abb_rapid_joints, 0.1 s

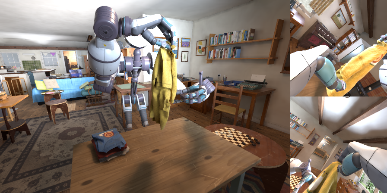R joints 96 16 -15 61 103 -85 -48, 871 -63 1368, 6 74 -67, 7 67 74, 0, tips 20 53 152, 29 68 155, 6 68 154. L joints 64 29 -25 91 93 -45 42, 835 45 1133, -9 -99 -11, -100 9 1, 81, tips 21 -7 153, 30 -108 154, 6 -108 155. Torso joints 471. Base. Camera 1388 -336 1308, -92 30 -27, 31 95 -2
T_ROB_R: MoveAbsJ [96.4,15.5,-14.6,61.4,103.2,-84.7,-47.8], vmax, fine, tool0;
T_ROB_R: g_MoveTo 0.0;
T_ROB_R: Set_thumb [19.8,52.8,152.0];
T_ROB_R: Set_index [29.4,68.4,154.8];
T_ROB_R: Set_middle [5.7,67.6,154.2];
T_ROB_L: MoveAbsJ [63.7,28.8,-25.0,91.4,92.8,-44.7,42.3], vmax, fine, tool0;
T_ROB_L: g_MoveTo 80.8;
T_ROB_L: Set_thumb [21.1,-7.2,153.2];
T_ROB_L: Set_index [29.5,-108.3,154.3];
T_ROB_L: Set_middle [5.8,-108.4,154.6];
Set_torso [471.2];
Set_base [0.0,0.0,0.0];

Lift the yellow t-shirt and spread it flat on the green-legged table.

T_ROB_R: Set_thumb [23.1,65.2,147.8];
T_ROB_R: Set_index [28.9,57.3,150.6];
T_ROB_R: Set_middle [5.7,62.8,151.9];
T_ROB_L: MoveAbsJ [63.4,28.0,-26.2,92.7,90.0,-42.9,44.8], vmax, fine, tool0;
T_ROB_L: g_MoveTo 79.1;
T_ROB_L: Set_thumb [21.1,-7.4,153.2];
T_ROB_L: Set_index [29.5,-107.4,154.3];
T_ROB_L: Set_middle [6.0,-108.1,154.5];
Set_base [0.1,0.0,0.0];
